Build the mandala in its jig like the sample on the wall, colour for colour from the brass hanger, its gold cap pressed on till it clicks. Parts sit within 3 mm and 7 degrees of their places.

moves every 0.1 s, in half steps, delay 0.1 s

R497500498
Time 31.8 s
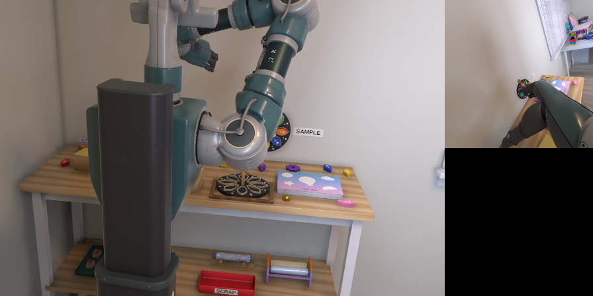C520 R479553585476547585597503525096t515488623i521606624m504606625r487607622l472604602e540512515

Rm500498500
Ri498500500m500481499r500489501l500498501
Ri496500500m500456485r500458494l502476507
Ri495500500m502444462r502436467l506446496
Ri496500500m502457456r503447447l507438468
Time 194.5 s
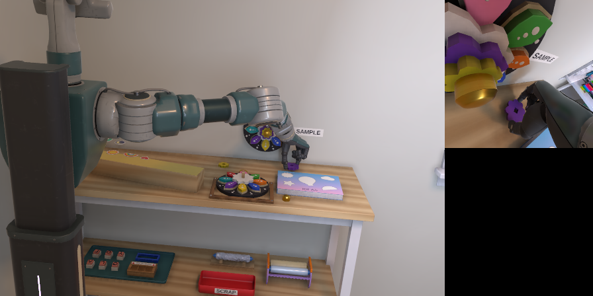C520 R570652635504600504580494560028t515517624i515577626m506544568r490541561l478540555e529577542

R440438447518524488500
R434442445516526492500
R432454444514526495500
R433470442512524497500
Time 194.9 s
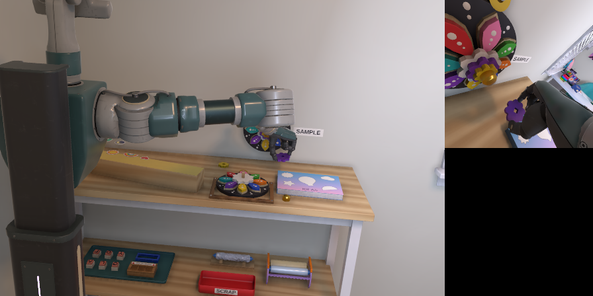C520 R558640624514598516588480542028t515517624i515577626m506544568r490541561l478540555e534574526

R433486442507524500500
R433496442504526505500
R433500442499526509500
R435500443495524511500
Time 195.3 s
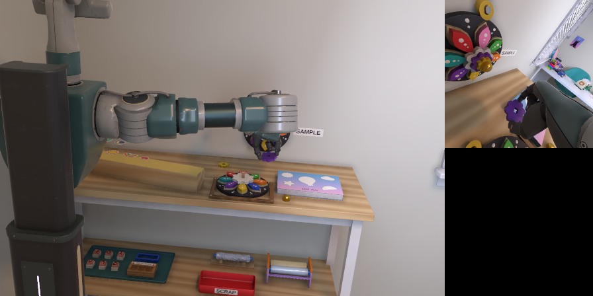C520 R544637612516597519595479524028t515517624i515577626m506544568r490541561l478540555e536575519

R435500443491524513500
R437502444487526515500
R442508451484526518500
R449512458482524519500
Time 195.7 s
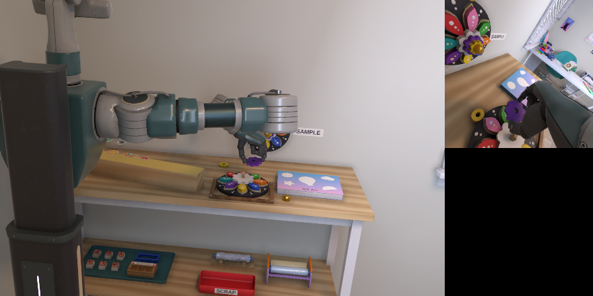C520 R532637601511599513599488509028t515517624i515577626m506544568r490541561l478540555e536575519

R463514469484520516500e495488521
R477512481486516512500e497492518
R489506492e497498515
R495504496496504502500
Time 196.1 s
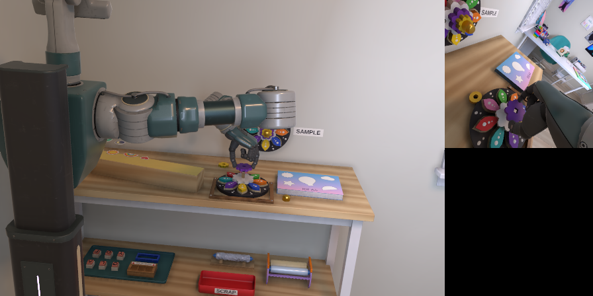C520 R524640594501600501600499494028t515517624i515577626m506544568r490541561l478540555e535573523

hold
R497498498499500502500
hold
R498498499
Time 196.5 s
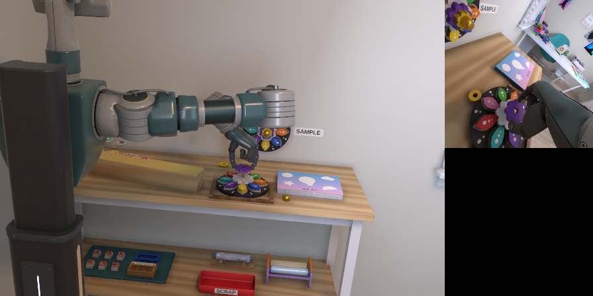C520 R524640594500600500600500493028t515517624i515577626m506544568r490541561l478540555e535573524

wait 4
R498500499
hold
R500500497
hold
hold
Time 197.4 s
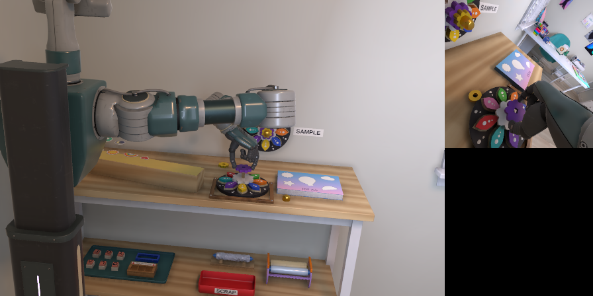C520 R524641594500600499600500493028t515517624i515577626m506544568r490541561l478540555e535573524

hold
R498500499501500498500
R498504499501500496500
R498508499
R498508499
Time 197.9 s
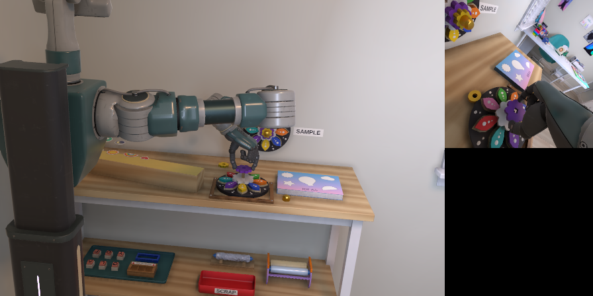C520 R524641594501600500600498493028t515517624i515577626m506544568r490541561l478540555e535573524

R498506499
R498504499
R498504499
R498506499
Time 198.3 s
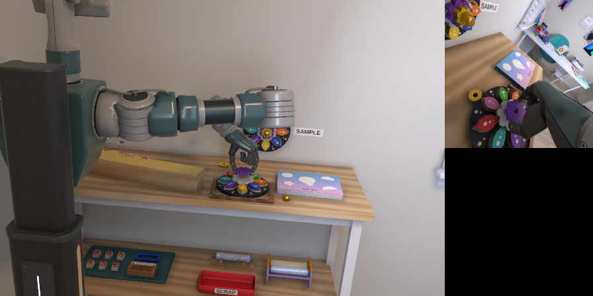C520 R524643594502600500600498493028t515517624i515576626m506544568r490541561l478540555e535574525

R498508499
R498508496
R498508496
R498508499
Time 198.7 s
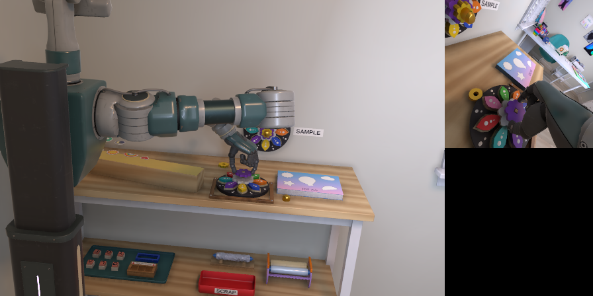C520 R524645594502600500600498493028t515517624i515576626m506544568r490541561l478540555e535574525

R498508499
R498508499
R498506499t501502500i500498500
Rt500501500i500501500
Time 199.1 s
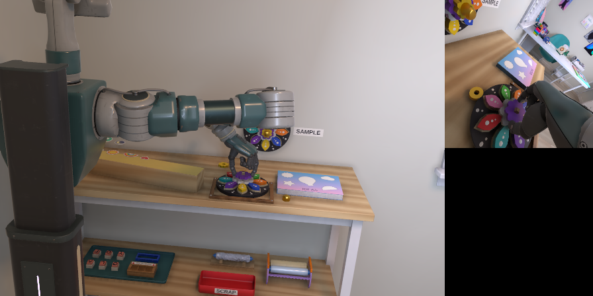C520 R524647594502600500600498493028t515517624i515576626m506544568r490541561l478540555e535574525

Rt500499500
Rt500498500i500502500
Rt500497500i500502500
Rt500497500i500503500
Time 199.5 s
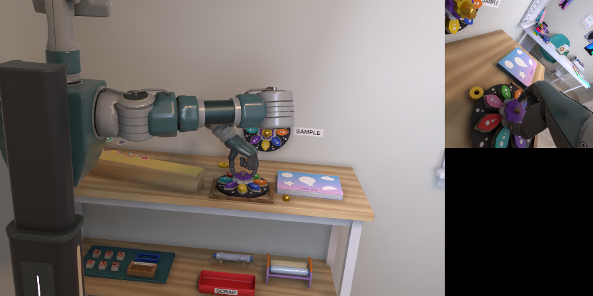C520 R524647594502600500600498493030t515515624i515578626m506544568r490541561l478540555e534574526

Rt500497500i500504500m500500502r500500502l500500502
Ri500503500m500500504
Ri500501500m500500505r500500503
Rl500500502
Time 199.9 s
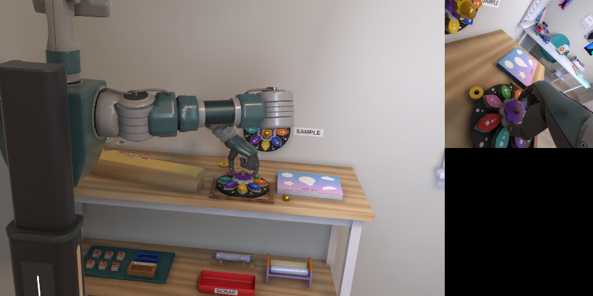C520 R524647594502600500600498493035t515513624i515582626m506544571r490541563l478540557e534574526

Rr500500502
Rm500500501r500500502
Rl501500501
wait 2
R497486498l500499501
R498472499
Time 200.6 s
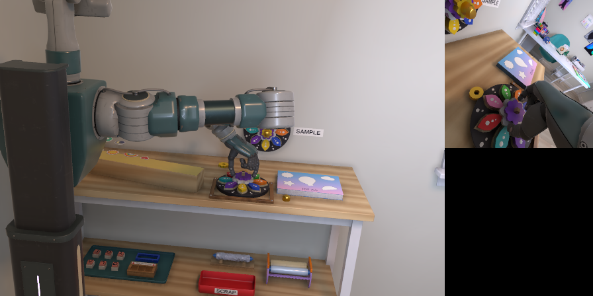C520 R524647594502600500600498493035t515512624i515581626m506544574r490541565l479540559e534574526

R498478499
hold
hold
R498498499
Rt500497500i500504500
